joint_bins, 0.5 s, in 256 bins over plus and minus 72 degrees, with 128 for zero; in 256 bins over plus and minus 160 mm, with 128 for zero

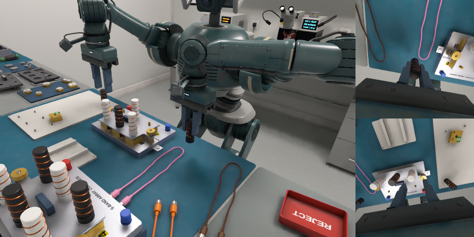R joints 126 29 -109 95 -59 88 -120, 442 -108 149, 0 0 -100, 0 -100 0, 42. L joints 120 48 -104 120 -69 87 -111, 369 173 87, 0 0 -100, 0 -100 0, 22. Torso joints 272. Base. Camera 823 506 430, -67 -56 -49, -65 76 3

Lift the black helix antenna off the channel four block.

118 126 123 133 119 116 133 96 120 135 121 133 116 121 126 1 128 128 128 128
